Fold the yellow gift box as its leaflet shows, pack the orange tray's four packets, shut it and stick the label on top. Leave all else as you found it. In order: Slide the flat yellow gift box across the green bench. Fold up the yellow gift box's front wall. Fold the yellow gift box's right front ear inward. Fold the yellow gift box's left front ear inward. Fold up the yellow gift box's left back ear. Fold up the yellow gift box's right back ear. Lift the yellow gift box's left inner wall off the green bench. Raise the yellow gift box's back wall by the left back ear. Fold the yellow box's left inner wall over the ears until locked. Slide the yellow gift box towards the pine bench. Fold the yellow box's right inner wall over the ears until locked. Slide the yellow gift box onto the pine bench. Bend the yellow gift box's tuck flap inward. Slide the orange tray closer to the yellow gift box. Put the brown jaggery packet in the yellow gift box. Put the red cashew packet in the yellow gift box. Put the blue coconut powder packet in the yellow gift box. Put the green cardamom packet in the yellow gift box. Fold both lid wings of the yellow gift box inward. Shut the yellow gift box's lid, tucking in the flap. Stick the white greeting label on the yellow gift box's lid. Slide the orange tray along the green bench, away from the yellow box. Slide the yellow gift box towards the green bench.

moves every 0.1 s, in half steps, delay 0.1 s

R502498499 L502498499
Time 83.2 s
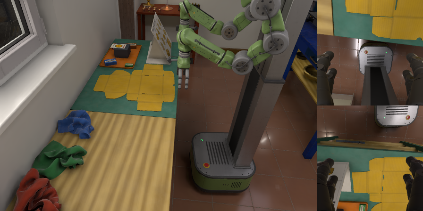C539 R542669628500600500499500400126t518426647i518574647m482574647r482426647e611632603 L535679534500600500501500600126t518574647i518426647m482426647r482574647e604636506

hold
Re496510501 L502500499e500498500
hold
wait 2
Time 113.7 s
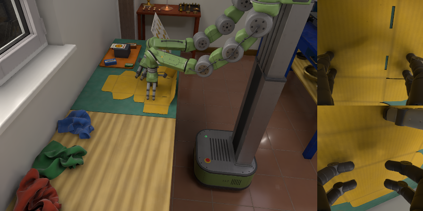C539 R469714589463589472489466406048t518467631i518532631m482532630r482468631e569653610 L492717559500600500489500401126t518573647i518427647m482426647r482573647e564656532

R508472519 L507446497t501495501i500509502m500511503r500490503
R510476513 L512468497t500501498i500498498m500500499r500501499
L506488500500502500500t500500499i500501500m500502500r500499500
R503500501 Lt500496501i500507501m500508501r500492501
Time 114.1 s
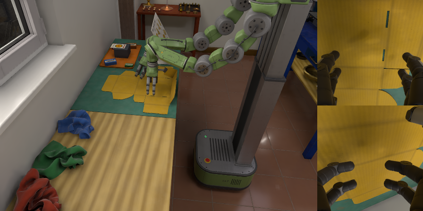C539 R469711592462588472489466406048t518467631i518532631m482532630r482468631e571654611 L492708559500600500489500401115t518567648i518436649m482435649r482565649e565655532

Lt500501499i500497498m500497498r500503498
R500500500 L499500498t500502499m500496498
hold
R504496500 Li500496499r500504499
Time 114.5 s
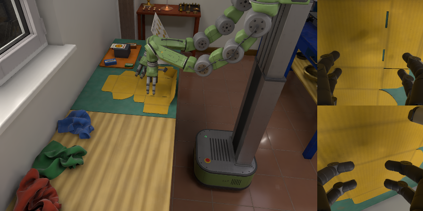C539 R469712592463588472489466406048t518467631i518532631m482532630r482468631e570654611 L492708559500600500488500401118t518568647i518434648m482433648r482566648e564655532

R506494500
hold
hold
hold
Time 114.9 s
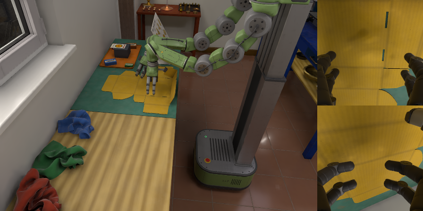C539 R470711592462588472489466406048t518467631i518532631m482532630r482468631e571654611 L492707559500600500488500401124t518570647i518430647m482431647r482570647e564655532

R505484511 L507482495t500498501i500502501m500502501r500498501
R506468521t500499502i500503504m500503504r500497504 L511464491501500502500t500494501i500508502m500508502r500492502
R508460520505498496500t500498504i500504505m500504505r500496505 L517460484500500506500t500497500i500502500m500502500r500498500
R513462512510498492500t500498503i500503504m500503504r500498504 L520464481500500506500t500497499i500503499m500503499r500497499
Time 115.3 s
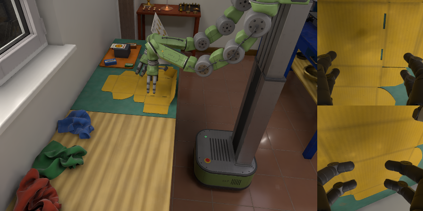C539 R470708594462588472489466407049t518467631i518532632m482533631r482467631e571654612 L493704558499600500488500401120t518568647i518432647m482433647r482568647e565655531

R511460506511498491500t500495507i500504506m500504506r500496506 L521466478500500506500t500498499i500502499m500502499r500498499
R511464506513498490500t500499502i500501502m500501502r500499502 L519466477500500506500i500503499m500503499r500497499
R511462506513498490500t500495506i500505506m500505506r500495506 L519466477500500506500t500497500i500504500m500504500r500496500
R514464507513498490500t500499501i500501501m500501501r500499501e484486492 L520468479500500506500t500497500i500504500m500505500r500495500
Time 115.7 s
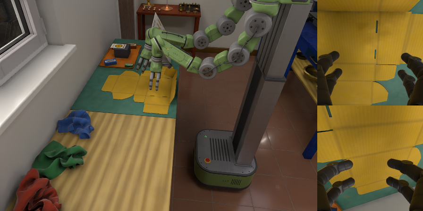C539 R472700597468592479489474404059t518463638i518538638m482538638r482462638e569651611 L497696553494600501488500401112t518564647i518436647m482437647r482564647e570657529

R519470503511498491500t500493508i500506508m500506508r500494508e488492492 L524472479500500506500t500497500i500505500m500505500r500495500
R525476498511498491500t500499502i500500501m500500501r500500501e495494489 L531478481501502508500t500495500i500505500m500505500r500495500
R532484493511498489500t500494505i500505505m500505505r500495505e502496488 L539488480500504511500t500497500i500505500m500505500r500495500
R539490489509500490500t500500501i500500501m500500501r500500501e504502488 L546496481500504511500t500495500i500505500m500505500r500495500
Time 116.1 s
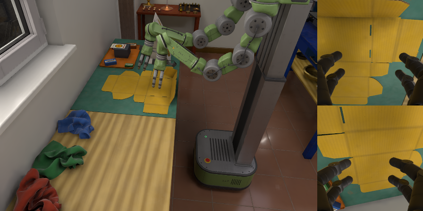C539 R476693598475596487489484402068t518458644i518543644m482543644r482457644e568650609 L502690549488599501488500401102t518560647i518442647m482443647r482558647e577659526

R540492486509500490500t500493503i500506503m500506503r500494503 L549500482500504511500t500498500i500505500m500505500r500495500
R538494487509500490500t500494502i500506502m500506502r500494502 L549500482501504513500t500495500i500505500m500505500r500495500
R539492489509498490500t500492501i500507501m500507501r500493501 L546502481501506513500t500497500i500505500m500505500r500495500
R540494488509498490500 L546502481498506512500t500497500i500504500r500496500
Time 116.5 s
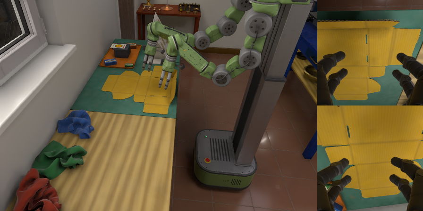C539 R484692595482598494488492401079t518453646i518547646m482547646r482453646e570650607 L511690545479598502485499401092t518555647i518447647m482448647r482552647e589665522

R539492489509500490500m500502500 L547500483498506512500t500497500i500503500m500502500
R536496488509500490500 L550504484500504511500t500494500i500505500m500503500r500496500
R531506485505500491500t500495500i500506500m500506500r500494500 L552518490503498512500t500489497i500509495m500509495r500491495
R523518482501500493500t500499500i500502500m500501500r500498500 L555532497505494511500t500489495i500512490m500512490r500488490
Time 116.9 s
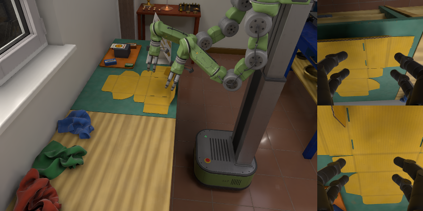C539 R492691593489599500489499401087t518448646i518551646m482551646r482449646e573651604 L521690541470595503481497402083t518551647i518452647m482452647r482548647e603669517

R520524481499500492500t500495500i500506500m500506500r500494500 L556540501505494511500t500491493i500513486m500513486r500487486
R519526484499500492500t500499500i500501500m500501500r500499500 L556540501505492511500t500494492i500504493m500504493r500495493
R519524484499500492500t500494500i500506500m500506500r500494500 L558540500505492511500t500496493i500504493m500503493r500496493
R518524482500500494500t500499500i500501500m500501500r500499500 L554536500505494511500m500502496
